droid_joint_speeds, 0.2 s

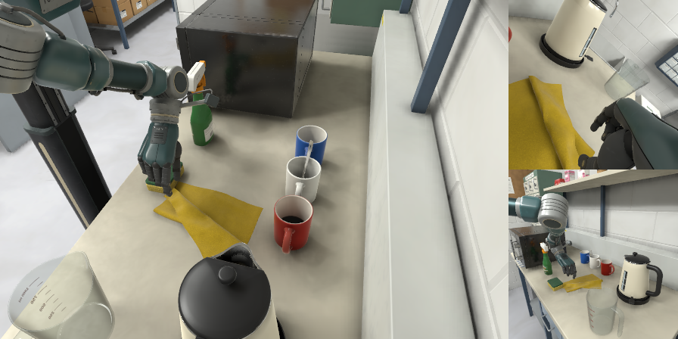R joints 83 38 -122 107 -123 97 -18, 455 -227 83, 3 -8 -100, 13 -99 9, 24, tips 15 20 125, 15 74 125, 6 44 74, -10 40 66, -21 39 60. Torso joints 888. Camera 779 -685 621, -20 70 -69, 96 27 -1

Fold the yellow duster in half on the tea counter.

[0.22, 0.37, -0.27, 0.18, -0.69, -0.62, -0.77, 0.75, 0.000, 0.000, 0.000, 0.000, 0.000, 0.000, 0.000, 0.000, 0.000, 0.000, 0.000, 0.000, 0.000, 0.000, 0.000, 0.000]
